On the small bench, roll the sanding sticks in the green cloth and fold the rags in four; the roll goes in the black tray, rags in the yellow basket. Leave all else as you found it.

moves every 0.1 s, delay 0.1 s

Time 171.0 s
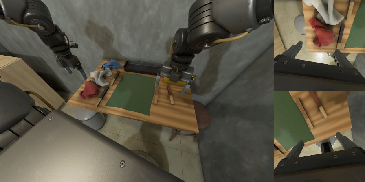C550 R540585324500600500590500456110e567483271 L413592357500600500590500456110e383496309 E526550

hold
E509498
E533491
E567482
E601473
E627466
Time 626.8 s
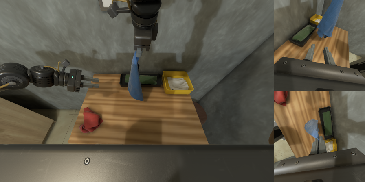C555 R503558335493596528502473596002e568481301 L449599332586547521524501403030e347550271 E500555

hold
hold
hold
hold
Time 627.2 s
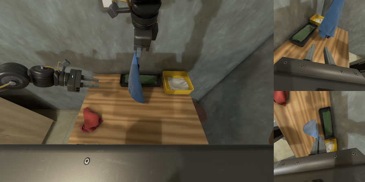C555 R503558335493596528502473596002e568481301 L449599332586547521524501403030e347550271 E500555

hold
hold
hold
hold
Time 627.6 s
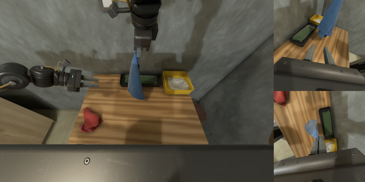C555 R503558335493596528502473596002e568481301 L449599332586547521524501403030e347550271 E500555

hold
hold
hold
hold
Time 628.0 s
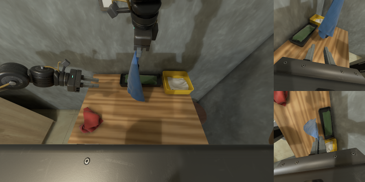C555 R503558335493596528502473596002e568481301 L449599332586547521524501403030e347550271 E500555

hold
hold
hold
hold
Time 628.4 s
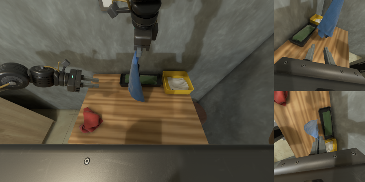C555 R503558335493596528502473596002e568481301 L449599332586547521524501403030e347550271 E500555

hold
hold
hold
hold
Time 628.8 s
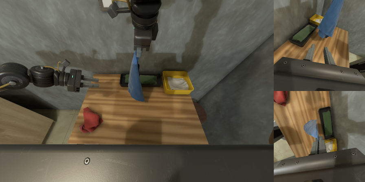C555 R503558335493596528502473596002e568481301 L449599332586547521524501403030e347550271 E500555

hold
hold
hold
hold
